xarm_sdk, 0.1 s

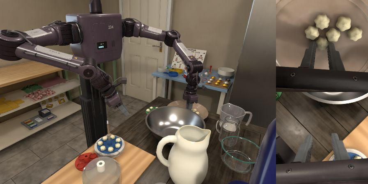R 438 -122 155, 27 46 -85, 87 -50 1, 35. L 540 322 24, 0 0 -100, 82 -57 0, 22. Base. Camera 1023 -602 618, -65 63 -43, 70 72 0
right.set_servo_cartesian([438.3, -121.6, 154.8, 179.6, -31.9, 60.2])
right.set_gripper_position(270)
left.set_servo_cartesian([539.7, 321.8, 24.4, -179.9, 0.0, 54.9])
left.set_gripper_position(168)
base.move(0.0, 0.0, 0.0)

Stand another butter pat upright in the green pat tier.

right.set_servo_cartesian([438.1, -121.6, 154.8, 179.6, -31.9, 60.2])
left.set_servo_cartesian([540.1, 321.0, 36.4, -180.0, 0.0, 54.9])
left.set_gripper_position(158)
base.move(0.1, 0.0, 0.0)
